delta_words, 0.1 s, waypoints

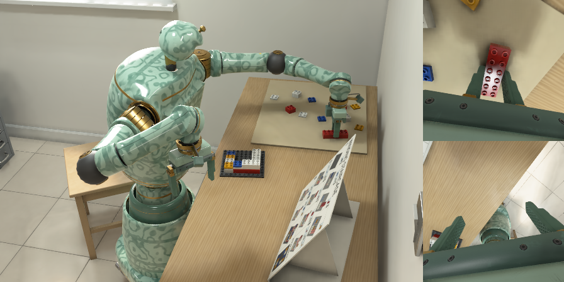R -97 910 1151, 1 100 0, -85 1 -53, 110. L 430 1112 1696, 0 100 1, -4 1 -100, 31. Base. Camera 1144, -3 56 83, 100 5 0

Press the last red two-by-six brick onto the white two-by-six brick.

R right 1 ccw 1 L left 2 up 13 tipaway 0 close 11 B500500500
